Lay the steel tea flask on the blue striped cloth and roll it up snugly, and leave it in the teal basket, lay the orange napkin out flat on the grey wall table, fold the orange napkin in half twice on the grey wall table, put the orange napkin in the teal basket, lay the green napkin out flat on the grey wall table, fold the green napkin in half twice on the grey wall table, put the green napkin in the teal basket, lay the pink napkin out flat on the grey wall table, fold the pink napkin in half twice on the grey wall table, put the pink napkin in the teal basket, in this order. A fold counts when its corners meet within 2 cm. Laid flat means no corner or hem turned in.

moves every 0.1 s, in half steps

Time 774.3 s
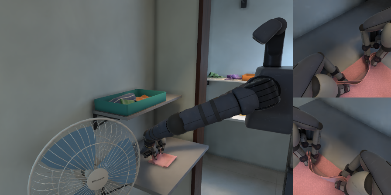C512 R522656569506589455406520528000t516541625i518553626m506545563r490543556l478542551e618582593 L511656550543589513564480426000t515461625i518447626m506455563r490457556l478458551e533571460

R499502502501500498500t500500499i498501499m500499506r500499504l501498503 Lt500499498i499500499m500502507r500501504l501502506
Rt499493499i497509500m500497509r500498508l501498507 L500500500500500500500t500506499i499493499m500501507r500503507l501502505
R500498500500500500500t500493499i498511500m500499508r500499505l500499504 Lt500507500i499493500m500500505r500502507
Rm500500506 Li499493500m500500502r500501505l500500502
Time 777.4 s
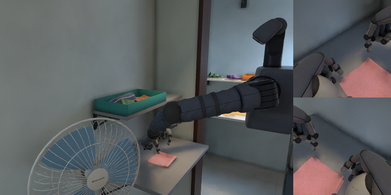C512 R527641571493593465405505532033t515514624i515580625m506543574r490540566l479539560e628576605 L511640545529593521567496426033t514486625i515420625m507456574r490460566l478461559e527556449

R532468495507500509500 L519466473505498510500
R520478497504500506500 L511478483504498506500
hold
R500502500500500500500
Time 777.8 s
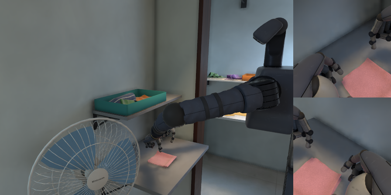C512 R531637571489594468405500532034t515513624i515580625m506543574r490540566l479539560e633576608 L513637542525594524568500427033t514486625i515420625m507456574r490460566l478461559e527556441

hold
hold
hold
hold
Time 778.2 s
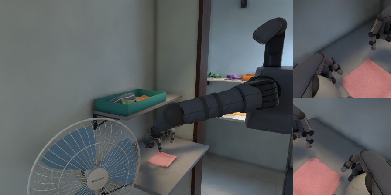C512 R531637571489594468405500532034t515513624i515580625m506543574r490540566l479539560e633576608 L513637542525594524568500427033t514486625i515420625m507456574r490460566l478461559e527556441

hold
hold
hold
hold
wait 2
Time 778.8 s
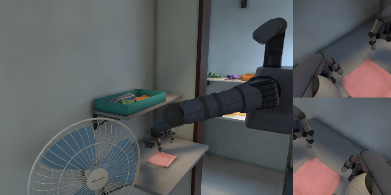C512 R531637571489594468405500532034t515513624i515580625m506543574r490540566l479539560e633576608 L513637542525594524568500427033t514486625i515420625m507456574r490460566l478461559e527556441

hold
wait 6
R496510500501500496500
R492520499502500494500
R486532499504500491500
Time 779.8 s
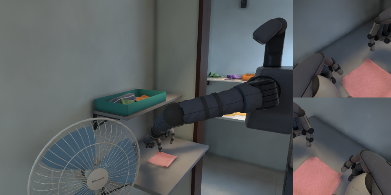C512 R530639571491594468405502532034t515513624i515580625m506543574r490540566l479539560e632576606 L513637542525594524568500427033t514486625i515420625m507456574r490460566l478461559e527556441

R481540499505500487500
R479542498503500486500
R481542499505500487500e460500471
R485534501504500489500
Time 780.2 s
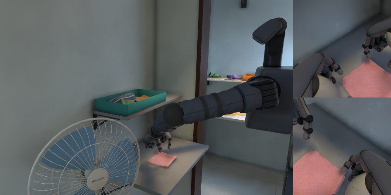C512 R526649570501596471406511532034t515513624i515580625m506543574r490540566l479539560e623577600 L513637542525594524568500427033t514486625i515420625m507456574r490460566l478461559e527556441

R489524500503500493500
hold
R500502500
hold
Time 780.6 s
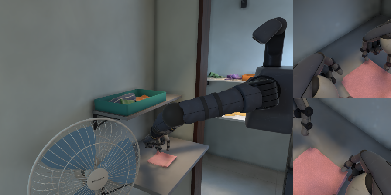C512 R525652571504596472406514532034t515513624i515580625m506543574r490540566l479539560e620578598 L513637542525594524568500427033t514486625i515420625m507456574r490460566l478461559e527556441

hold
R500500500
hold
R502504501
R501508503503498499500
R501508503
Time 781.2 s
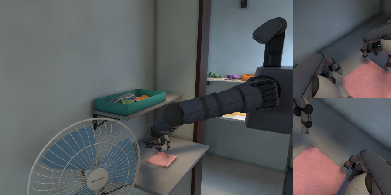C512 R525653571505596473406514532034t515513624i515580625m506543574r490540566l479539560e620578597 L513637542525594524568500427033t514486625i515420625m507456574r490460566l478461559e527556441

R502508501500500500500
R503508499
R502506501
R502506501
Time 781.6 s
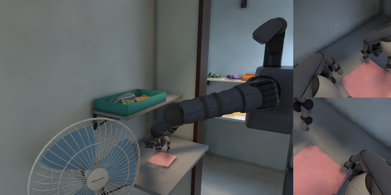C512 R525654571505596473406514532034t515513624i515580625m506543574r490540566l479539560e620579597 L513637542525594524568500427033t514486625i515420625m507456574r490460566l478461559e527556441

R504508501
R503508499
R502508501
R502508501
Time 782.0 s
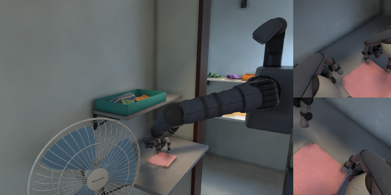C512 R526656571505596473406514532034t515513624i515580625m506543574r490540566l479539560e620580597 L513637542525594524568500427033t514486625i515420625m507456574r490460566l478461559e527556441

R504508500
R504506500
R504506501
R502508501
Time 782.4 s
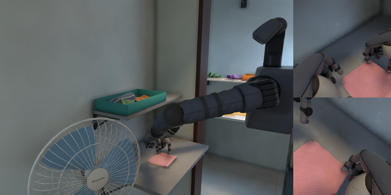C512 R527658571505596473406514532034t515513624i515580625m506543574r490540566l479539560e621580596 L513637542525594524568500427033t514486625i515420625m507456574r490460566l478461559e527556441

R502508501
R502506501
R504508501i500501500
R500500500
